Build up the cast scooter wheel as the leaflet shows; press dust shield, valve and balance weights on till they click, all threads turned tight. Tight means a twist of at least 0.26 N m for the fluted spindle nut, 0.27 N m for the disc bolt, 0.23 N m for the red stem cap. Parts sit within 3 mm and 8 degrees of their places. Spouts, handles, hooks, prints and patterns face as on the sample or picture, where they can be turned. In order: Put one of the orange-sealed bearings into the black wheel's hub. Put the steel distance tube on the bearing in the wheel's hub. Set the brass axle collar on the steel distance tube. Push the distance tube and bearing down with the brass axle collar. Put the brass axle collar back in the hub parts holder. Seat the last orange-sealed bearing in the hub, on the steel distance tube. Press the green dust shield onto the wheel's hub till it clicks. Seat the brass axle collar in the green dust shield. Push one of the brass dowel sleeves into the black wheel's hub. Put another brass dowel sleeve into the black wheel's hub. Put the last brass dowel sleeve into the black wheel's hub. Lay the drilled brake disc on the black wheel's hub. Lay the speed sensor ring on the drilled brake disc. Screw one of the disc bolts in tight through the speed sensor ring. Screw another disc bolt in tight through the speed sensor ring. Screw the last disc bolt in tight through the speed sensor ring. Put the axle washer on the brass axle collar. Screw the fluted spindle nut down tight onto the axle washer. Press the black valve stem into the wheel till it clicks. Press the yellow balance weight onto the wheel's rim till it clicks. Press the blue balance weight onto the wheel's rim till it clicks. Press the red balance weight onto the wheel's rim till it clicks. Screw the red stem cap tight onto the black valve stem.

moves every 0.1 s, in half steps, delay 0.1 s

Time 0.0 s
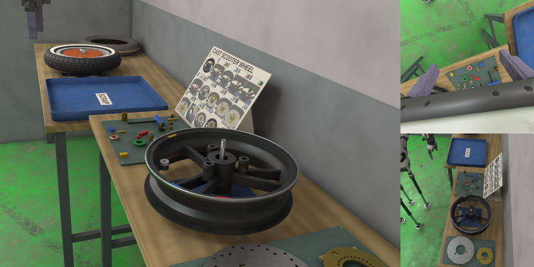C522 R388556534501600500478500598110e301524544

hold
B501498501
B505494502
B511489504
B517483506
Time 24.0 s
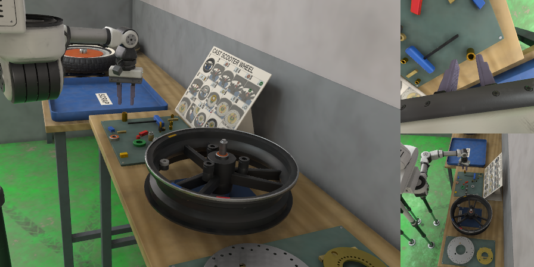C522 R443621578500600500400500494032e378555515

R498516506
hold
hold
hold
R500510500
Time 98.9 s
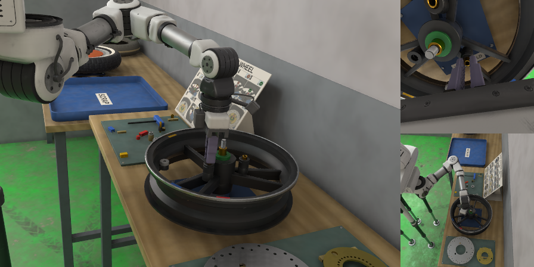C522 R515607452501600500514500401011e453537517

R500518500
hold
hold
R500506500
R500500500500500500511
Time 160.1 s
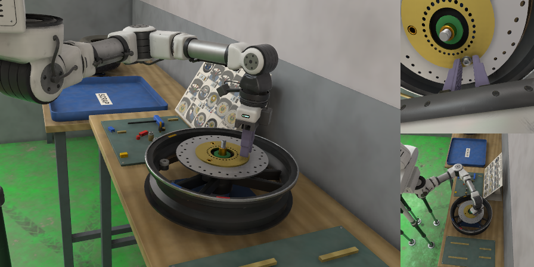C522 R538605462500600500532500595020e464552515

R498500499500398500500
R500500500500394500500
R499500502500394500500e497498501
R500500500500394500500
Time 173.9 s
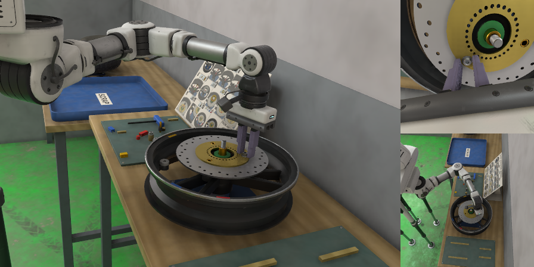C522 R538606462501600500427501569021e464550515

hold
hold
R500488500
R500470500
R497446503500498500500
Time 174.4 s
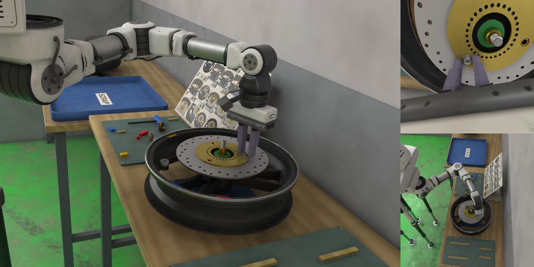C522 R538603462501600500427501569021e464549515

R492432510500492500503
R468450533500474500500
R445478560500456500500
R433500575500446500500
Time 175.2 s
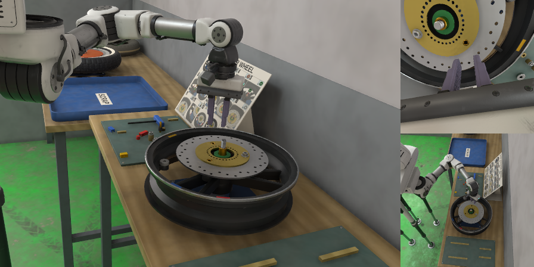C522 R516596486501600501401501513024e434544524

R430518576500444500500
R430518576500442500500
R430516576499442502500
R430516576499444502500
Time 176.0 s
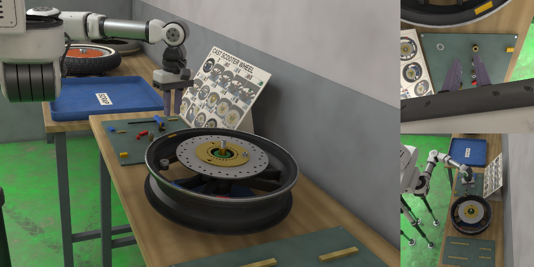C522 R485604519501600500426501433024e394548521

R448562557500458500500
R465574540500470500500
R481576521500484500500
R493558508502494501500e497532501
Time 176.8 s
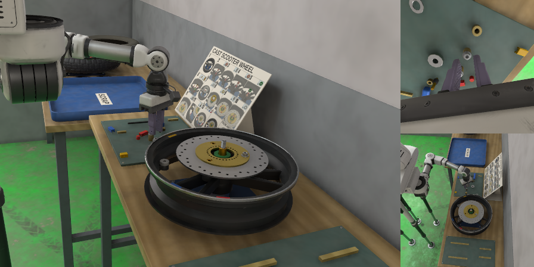C522 R476624528501600501444501417024e386558519

hold
R502512501499504502500
R501526503499510502500
R501528503
R500522500500504500500
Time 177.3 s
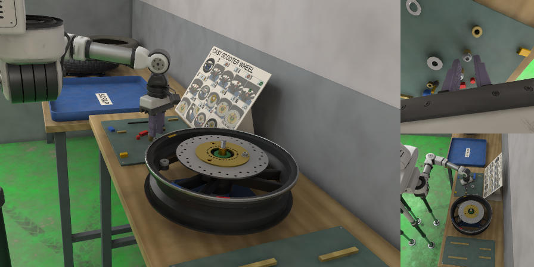C522 R477628529500600500441500419024e387560519

R500512500
hold
hold
R501500498500500500476
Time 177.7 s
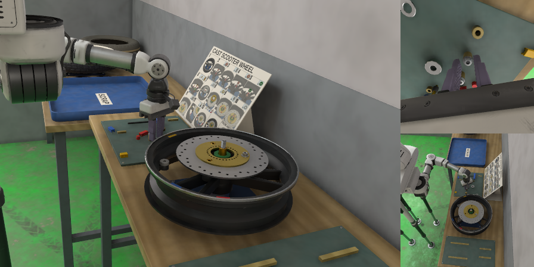C522 R477630529500600501440500420024e387560519

hold
hold
hold
hold
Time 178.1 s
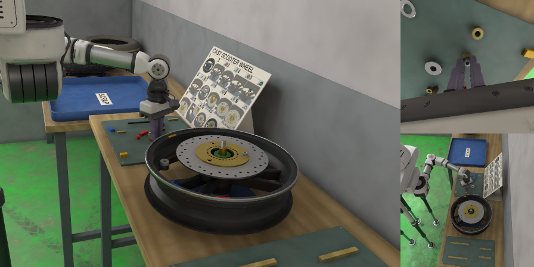C522 R477630528500600501440500420010e387560519

hold
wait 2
R499486502
R499468502
R498448499
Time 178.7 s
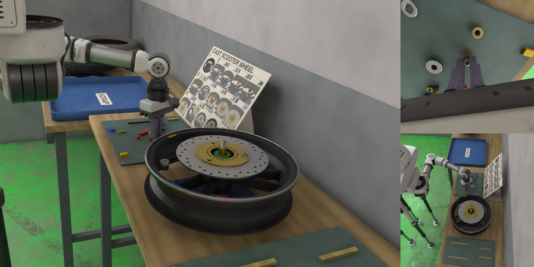C522 R477627529500600500440500420010e387559519

R500432500
R501414498500498500500
R503400493500492500500e499454497
R514406469500472500500e515456501
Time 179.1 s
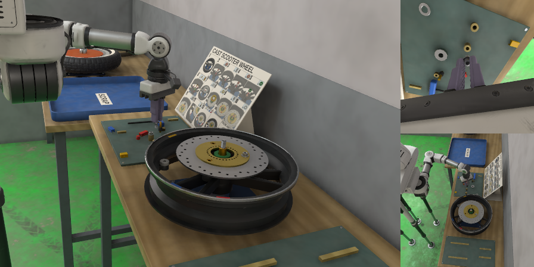C522 R477608528500600501442501418010e386550519

R528424442500450500500
R540450423500432500500
R544472412498422499500
R546482406498416499500
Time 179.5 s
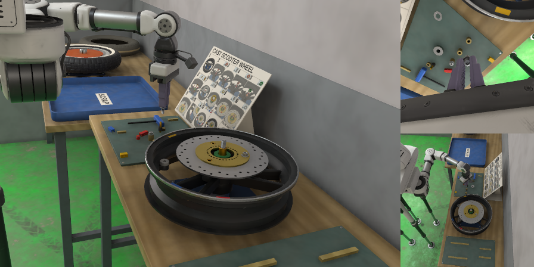C522 R485596512500600501486501401010e394540520

R546482406498414499500
R546482406500416500500
R546482406500416500500
R546482406498414499500
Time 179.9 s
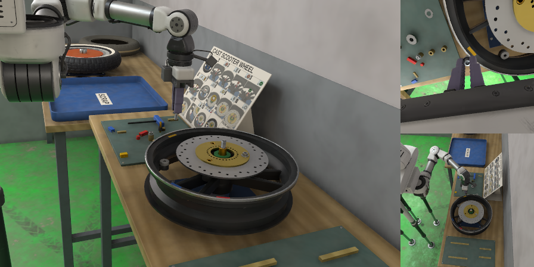C522 R496592492500600501547501412010e410529521

R546482408498414499500e582480499
R546482408500416500500e589502502
R546482406500416500500e596502496
R546482406500414500500e600504489
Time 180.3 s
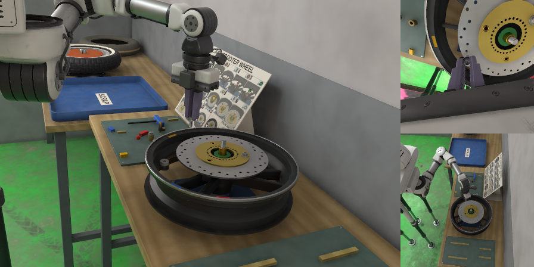C522 R506588471500600500591500457010e430526520

R545488410500416500500e594496482
R540514423498428499500e580486475
R531540441498446499500e565490475
R517544468501468498500e538504489
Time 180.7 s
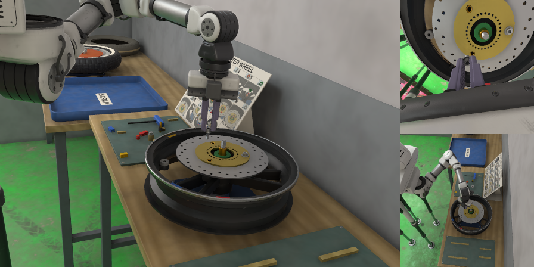C522 R515591454500600500600500509010e448525515

R504536489
R500520500
hold
R500500500
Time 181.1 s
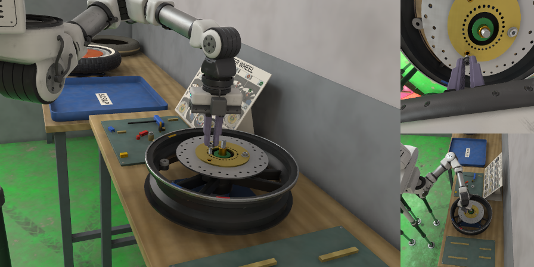C522 R515596453501600500599499514010e450526515

hold
R500502500
R500510500
R500518500
R500520500
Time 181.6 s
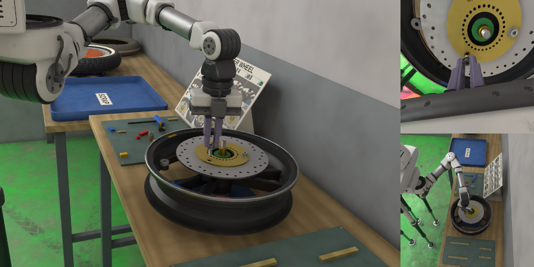C522 R515598453501600500599499514010e451527515

R500516500
R500516500
R500520500
R500518500
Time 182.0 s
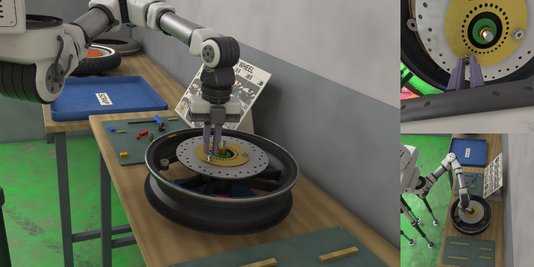C522 R515602453501600500599499514010e451529516

R500512500
R500506500
hold
hold
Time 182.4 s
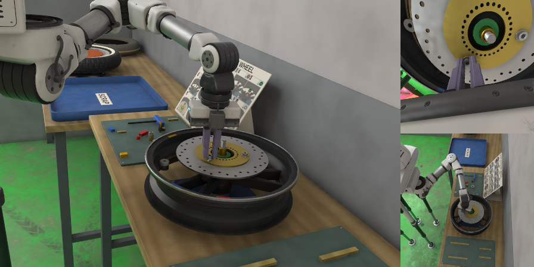C522 R515604453501600500599499514010e452529516

R502502501500546500500
R502502501500592500500
R502502501500610500500
R502502501500612500500
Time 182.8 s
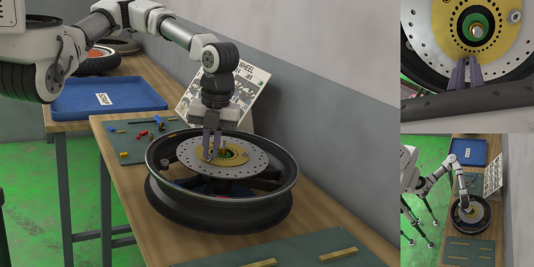C522 R515604453501600500592499461010e452533517

R502502501500612500500
R503502499500612500500
R503502499500612500500e504530506
R503502499500612500500
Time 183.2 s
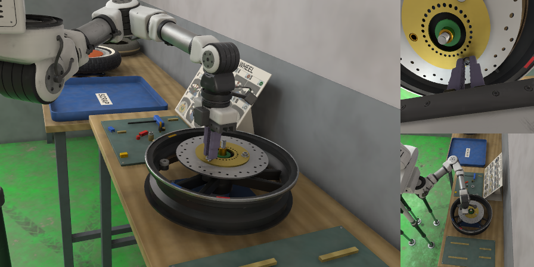C522 R516604452501600500532500405010e453538518

R502502501500610500500
R500502500500610500500
R500502500500612500500
R500502500500612500500
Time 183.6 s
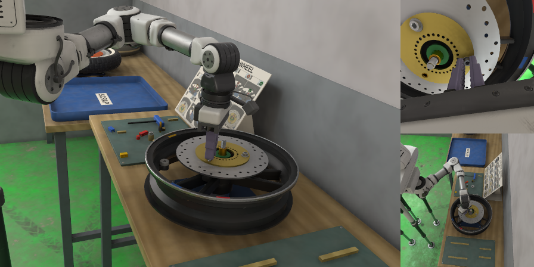C522 R515604452500600500452500412010e453543519

R500502500500612500500
R500502500500612500500
R500502500500610500500
R500502500500610500500
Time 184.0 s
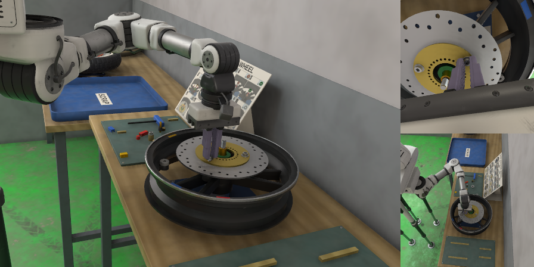C522 R515604452500600500403500477010e454546519

R500502500500612500500
R500502500500612500500
R500502500500612500500
R501502503500610500500
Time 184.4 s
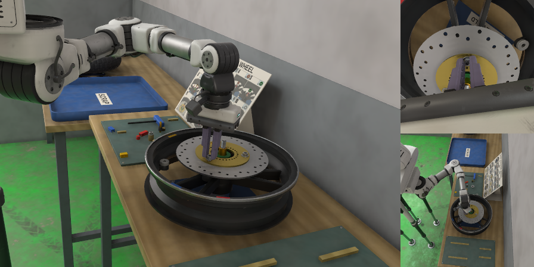C522 R515604452500600500418500557010e454549519

R501502503500610500500e499524504
R501502503500612500500
R502502501500612500500
R502502501501610498500
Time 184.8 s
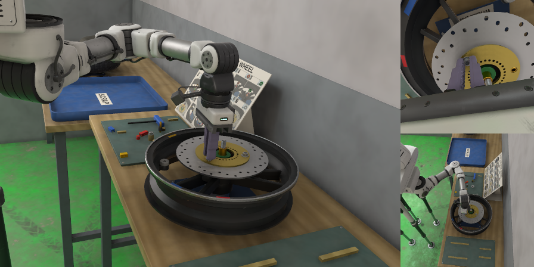C522 R515604452500600500487500599010e454553519

R502502501501610498500
R501502503500604500511
R502502501500568500500
R502502501500526500500
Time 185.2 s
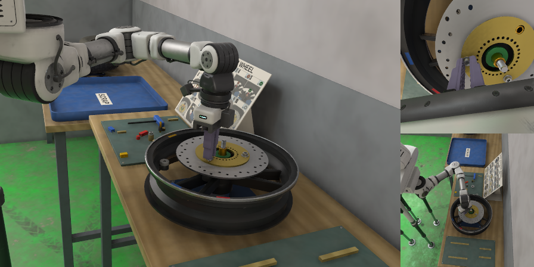C522 R515604452500600500554500584010e454555519

R502502501500502500500
R502502501500486500500
R500500500500450500500
R498498499500414500500
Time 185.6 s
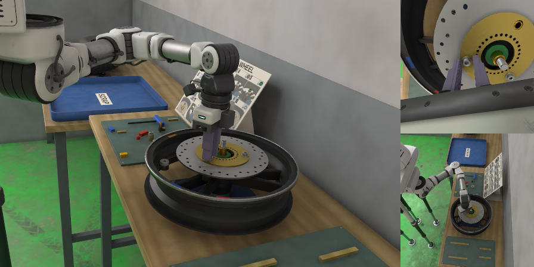C522 R515604453500600500541500591021e454554519

R498498499500398500500e501492498
R501500498500396500500
R501500498500394500500
R501500498500394500500
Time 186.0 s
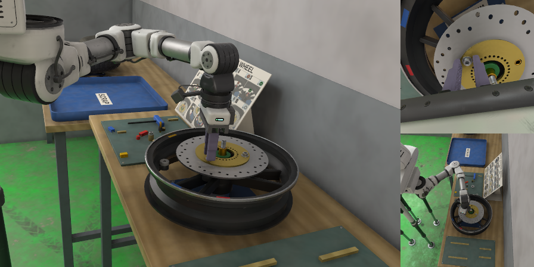C522 R515604452500600500465500594021e454552519

R500500500500394500500e497492501
R500500500500394500500
R501500498500394500500
R503500499500394500500
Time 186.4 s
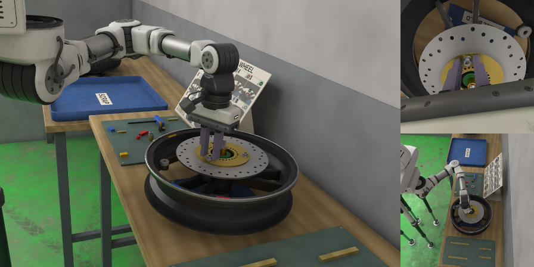C522 R515604452500600500409500540021e454549519

R502500501500394500500e497490501
R502500501500394500500
R500500500500396500500
R500500500501396498500
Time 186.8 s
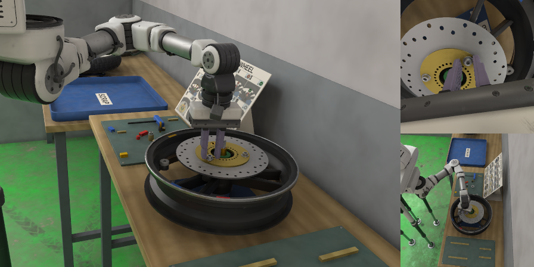C522 R516604452500600500407500463021e454546519

R500500500501394498500e498490499
R502500501498394499500
R502500501498394499500
R499500502500394500500
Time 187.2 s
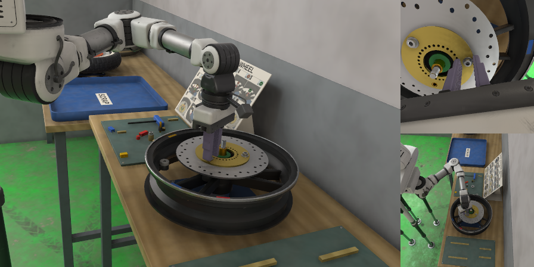C522 R516604452501600500462500408021e453543519

R499500502500394500500
R500500500500394500500
R499500502500394500500
R500500500500396500500e499486497
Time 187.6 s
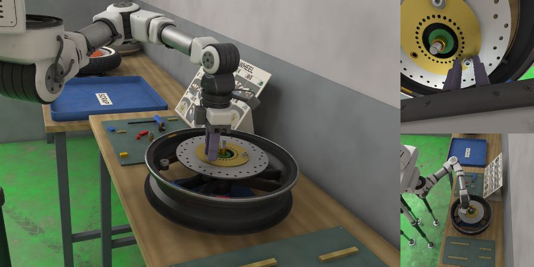C522 R516604452501600500540500408021e453538518

R499500502500396500500
R499500502500394500500
R500500500500394500500
R498500499500402500479
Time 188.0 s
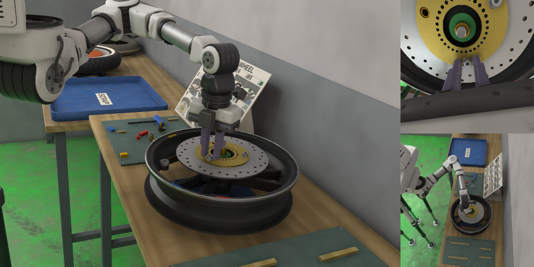C522 R516604453501600500593500464021e452534517

R498500499500436500500
R500500500500474500500
hold
hold
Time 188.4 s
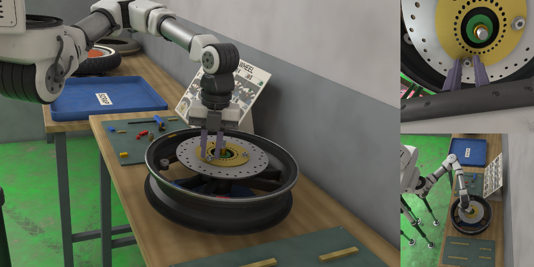C522 R515604453500600500600500493011e452531516

hold
hold
hold
R502500501500544500500
R502500501500588500500
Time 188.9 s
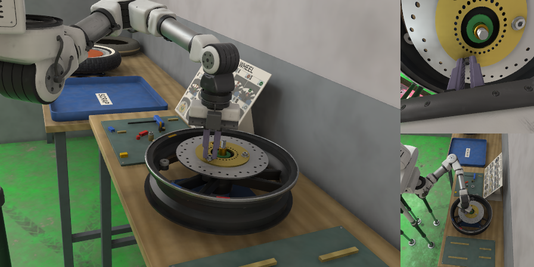C522 R515604453500600500598500480010e452532517

R502500501500604500500e503532508
R503500499500606500500
R503500499500608500500
R503500499500608500500
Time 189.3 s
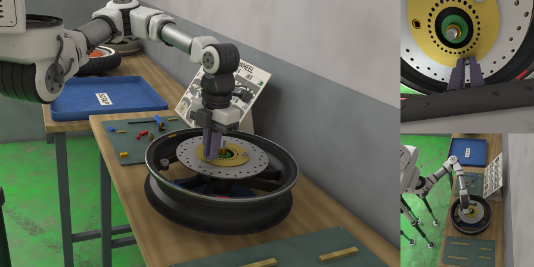C522 R516604452500600500554500416010e453538518

R503500499500606500500
R503500499500606500500
R501500498500606500500
R500500500500606500500
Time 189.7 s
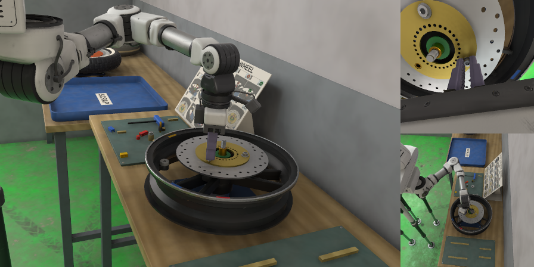C522 R516604452501600500477501403010e454542518

R500500500500606500500
R500500500500606500500
R500500500500606500500
R500500500500606500500e501522503
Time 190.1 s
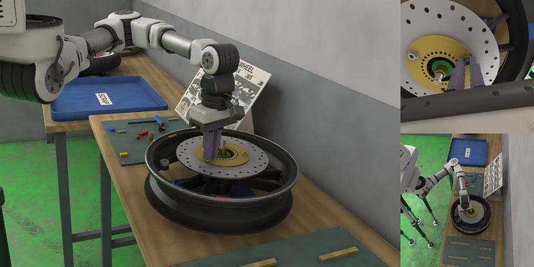C522 R515604452501600500414501449010e454545519

R500500500500606500500
R500500500500608500500
R500500500500608500500
R500500500500606500500
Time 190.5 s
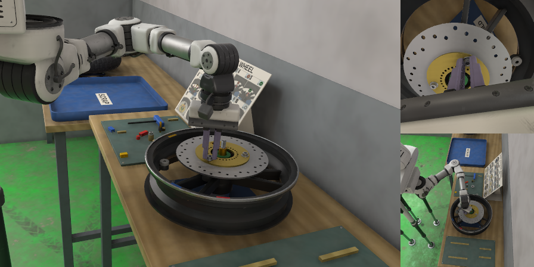C522 R515604452501600500404501527010e454549519

R499500502500606500500
R501500503500606500500
R501500503500606500500
R501500503501606498500
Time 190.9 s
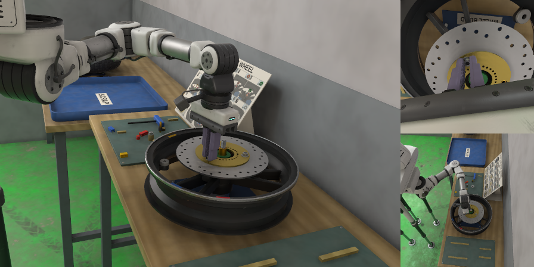C522 R515604452500600500444500583010e454551519

R501500503501606498500
R501500503500606500500
R502500501500606500500
R502500501501600498511
